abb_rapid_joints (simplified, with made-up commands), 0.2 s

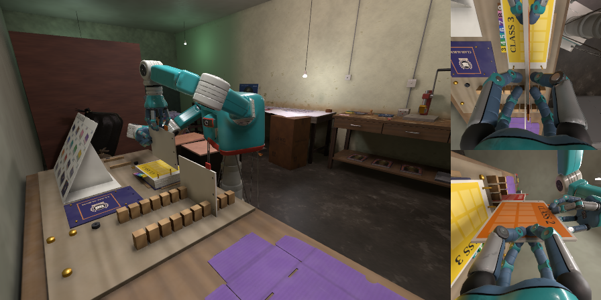R joints 63 4 -38 62 124 -63 -28, 443 171 172, -36 93 -2, 67 28 68, 4, tips 0 -8 121, 8 0 122, 0 10 123, -9 0 122. L joints 94 71 -62 108 -69 103 -52, 413 260 242, 0 -1 -100, -41 -91 1, 22, tips 0 18 122, 16 0 123, 0 -17 123, -18 0 122. Torso joints 404. Base. Camera 452 1148 410, -32 -90 -30, -94 34 -1
T_ROB_R: MoveAbsJ [62.6,4.4,-37.7,61.6,123.9,-63.1,-27.8], v10, fine, tool0;
T_ROB_R: g_MoveTo 3.8;
T_ROB_R: Set_thumb [0.0,-7.6,121.4];
T_ROB_R: Set_index [7.9,0.0,122.5];
T_ROB_R: Set_middle [0.0,9.6,122.9];
T_ROB_R: Set_ring [-9.2,0.0,122.3];
T_ROB_L: MoveAbsJ [94.2,70.8,-61.5,108.2,-69.0,102.9,-52.4], v10, fine, tool0;
T_ROB_L: g_MoveTo 21.7;
T_ROB_L: Set_thumb [0.0,18.2,122.5];
T_ROB_L: Set_index [16.4,0.0,122.6];
T_ROB_L: Set_middle [0.0,-16.9,122.7];
T_ROB_L: Set_ring [-17.9,0.0,122.3];
Set_torso [404.0];
Set_base [0.0,0.0,0.0];

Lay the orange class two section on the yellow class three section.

T_ROB_R: MoveAbsJ [62.6,4.3,-37.6,61.5,124.1,-63.2,-27.9], v10, fine, tool0;
T_ROB_R: g_MoveTo 0.0;
T_ROB_R: Set_thumb [0.0,14.2,105.5];
T_ROB_R: Set_index [-23.4,0.0,93.1];
T_ROB_R: Set_middle [0.0,-24.8,93.2];
T_ROB_R: Set_ring [23.9,0.0,93.7];
T_ROB_L: g_MoveTo 23.9;
T_ROB_L: Set_thumb [0.0,19.1,123.3];
T_ROB_L: Set_index [19.1,0.0,123.0];
T_ROB_L: Set_middle [0.0,-18.8,122.6];
T_ROB_L: Set_ring [-19.2,0.0,123.2];
